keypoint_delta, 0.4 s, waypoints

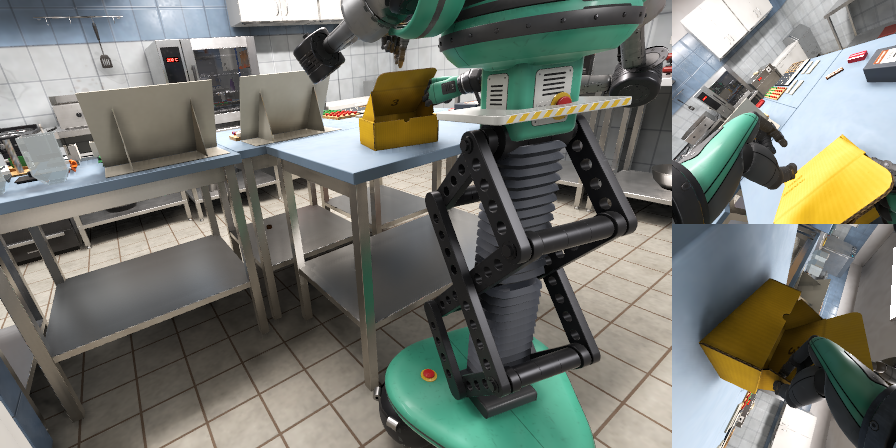R 299 134 1232, -17 33 93, -98 1 -19, 0, tips 16 35 123, 17 49 125, 6 45 63, -10 43 57, -22 41 51. L 203 -4 1241, -4 97 25, 9 25 -96, 16, tips 15 -25 124, 15 -69 126, 6 -43 74, -10 -40 66, -21 -39 59. Base. Camera 1117, -4 40 91, 100 9 0

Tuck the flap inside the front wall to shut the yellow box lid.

R500500500500501500500501500t503506498i500496499m500500500r500500500l501500500 L506502504503499510500500500t500500500i500500500m500500500r500499500l500500500 B500500500
